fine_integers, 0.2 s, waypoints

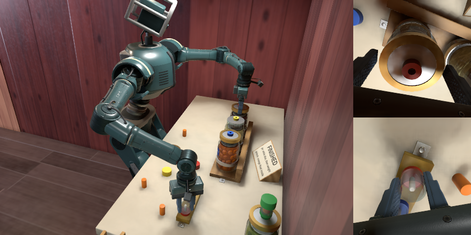R 393 -499 45, 0 0 -100, -83 -56 0, 35. L 481 131 184, 0 0 -100, 13 -99 0, 102. Base. Camera 595 -1185 791, -29 83 -47, 94 34 2
39345,-49853,4541,-27676,14757,-4,3516,48146,13079,18435,31345,2003,-54,10183,0,0,0

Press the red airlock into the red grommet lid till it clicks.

39345,-49852,4741,-27685,14759,-15,2606,48239,13117,19335,31345,2003,-54,10183,5,1,1
